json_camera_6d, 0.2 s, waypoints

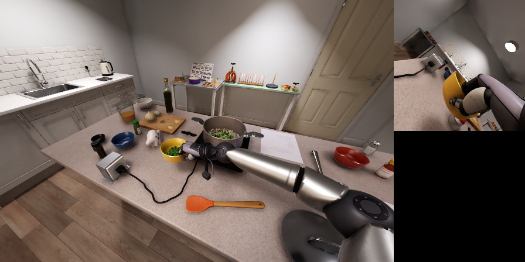R -62 112 556, -43 55 71, -77 -64 3, 0, tips 15 33 103, 18 44 105, 5 39 104, -11 39 101. Base. Head 23 35. Camera 1466, 0 -81 -58
{"arm": {"position": [-0.062, 0.112, 0.556], "rotation": [-0.471, 0.538, -0.699, -0.769, -0.639, 0.026], "gripper": 0.000, "thumb": [0.015, 0.033, 0.103], "index": [0.018, 0.044, 0.105], "middle": [0.005, 0.039, 0.104], "ring": [-0.011, 0.039, 0.101]}, "base": [0.000, 0.000, 0.000], "head": [0.406, 0.618]}

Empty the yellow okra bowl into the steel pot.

{"arm": {"position": [-0.040, 0.047, 0.541], "rotation": [-0.630, 0.418, -0.654, -0.646, -0.750, 0.143], "gripper": 0.000, "thumb": [0.015, 0.068, 0.081], "index": [0.016, 0.020, 0.091], "middle": [0.005, 0.029, 0.097], "ring": [-0.009, 0.034, 0.099]}, "base": [0.000, 0.000, 0.000], "head": [0.404, 0.618]}
